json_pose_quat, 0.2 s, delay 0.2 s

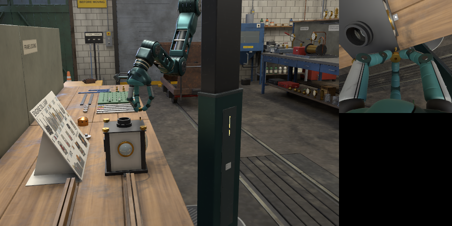R -70 486 222, 0 0 -100, 6 -100 0, 18, tips 0 -18 151, 15 9 151, -15 9 151. Base. Camera -1084 1362 517, 68 -70 -23, -72 -69 -1
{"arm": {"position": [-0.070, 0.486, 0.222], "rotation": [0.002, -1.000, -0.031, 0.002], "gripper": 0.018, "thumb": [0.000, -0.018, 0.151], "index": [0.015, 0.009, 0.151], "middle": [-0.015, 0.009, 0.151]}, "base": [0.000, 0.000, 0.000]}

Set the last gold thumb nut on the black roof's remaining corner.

{"arm": {"position": [-0.071, 0.485, 0.199], "gripper": 0.004, "thumb": [0.000, -0.004, 0.145], "index": [-0.003, -0.002, 0.141], "middle": [0.003, -0.002, 0.140]}}
